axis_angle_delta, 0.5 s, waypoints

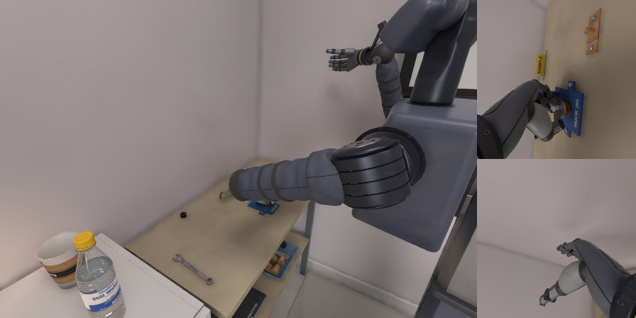R 495 -406 611, 95 30 6, 31 -91 -26, 96, tips 15 -12 123, 21 106 124, 4 106 125, -13 107 122, -28 104 102. L 514 -38 29, 27 48 -83, -90 44 -4, 2, tips 18 -33 106, 19 -58 107, 6 -43 73, -10 -40 65, -21 -39 58. Base. Camera -45 624 603, 68 -62 -39, -67 -74 -1

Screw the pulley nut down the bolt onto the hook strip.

right position: 0.0 0.1 0.0
left position: 0.4 -0.6 -0.1; rotation: 0.00 0.01 -1.00 46.3; gripper: 0.0; thumb: 0.0 -0.3 -0.1; index: 0.0 0.4 -0.1; middle: 0.0 0.0 -0.6; ring: 0.0 0.0 -0.6; little: 0.0 0.0 -0.5
base: 0.0 0.0 0.0
